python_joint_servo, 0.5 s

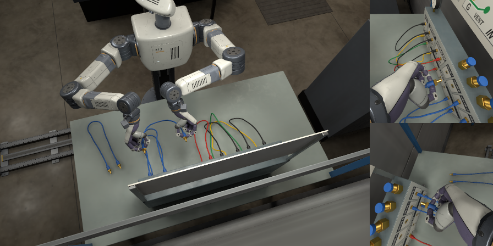R joints 96 49 -69 103 -109 97 -24, 617 -222 268, 59 53 -61, 12 -80 -58, 4, tips 18 32 107, 18 57 109, 7 46 62, -10 43 56, -22 42 51. L joints 115 5 -93 81 -101 97 -2, 614 -49 271, 61 -39 -68, -9 -90 43, 4, tips 18 -32 107, 19 -57 108, 7 -45 63, -10 -44 55, -22 -42 50. Torso joints 653. Base. Camera 982 -175 1350, -37 13 -92, 27 96 2
right.servo_j([1.678, 0.859, -1.202, 1.806, -1.902, 1.687, -0.422])
right.gripper.move(0.004)
right.move_thumb(0.018, 0.032, 0.107)
right.move_index(0.018, 0.057, 0.109)
right.move_middle(0.007, 0.046, 0.062)
right.move_ring(-0.010, 0.043, 0.056)
right.move_little(-0.022, 0.042, 0.051)
left.servo_j([2.005, 0.096, -1.624, 1.422, -1.771, 1.700, -0.026])
left.gripper.move(0.004)
left.move_thumb(0.018, -0.032, 0.107)
left.move_index(0.019, -0.057, 0.108)
left.move_middle(0.007, -0.045, 0.063)
left.move_ring(-0.010, -0.044, 0.055)
left.move_little(-0.022, -0.042, 0.050)
torso.move(0.653)
base.move(0.000, 0.000, 0.000)

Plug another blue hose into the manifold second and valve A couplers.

right.servo_j([1.680, 0.852, -1.204, 1.804, -1.904, 1.691, -0.419])
right.gripper.move(0.000)
right.move_thumb(0.018, 0.039, 0.103)
right.move_index(0.022, 0.042, 0.099)
right.move_ring(-0.010, 0.043, 0.055)
right.move_little(-0.022, 0.041, 0.051)
left.servo_j([2.004, 0.103, -1.623, 1.427, -1.771, 1.698, -0.027])
left.gripper.move(0.000)
left.move_thumb(0.018, -0.039, 0.103)
left.move_index(0.021, -0.042, 0.099)
left.move_ring(-0.010, -0.043, 0.056)
left.move_little(-0.021, -0.042, 0.050)
base.move(0.000, -0.056, 0.000)
